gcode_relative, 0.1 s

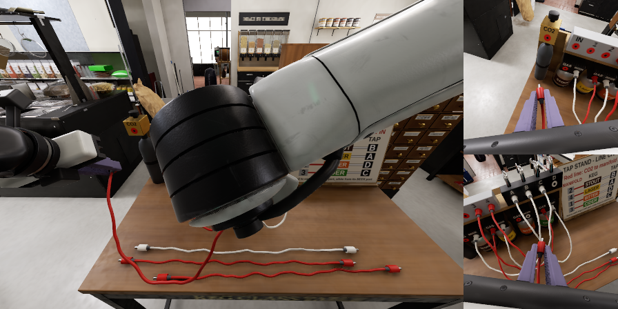R 409 -37 300, 69 -17 -70, -46 -86 -24, 16. L 468 317 272, 69 9 -72, 36 -90 24, 16. Base. Head 0 35. Camera 158 0 534, 82 0 -57, 0 -100 0

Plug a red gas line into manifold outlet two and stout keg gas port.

T1 G91 G1 X16.4 Y18.2 Z4.6 A1.7 B-0.9 C3.3 S0.0
T2 G91 G1 X-1.3 Y-2.5 Z-2.4 A-0.6 B-1.2 C-3.7 S0.0
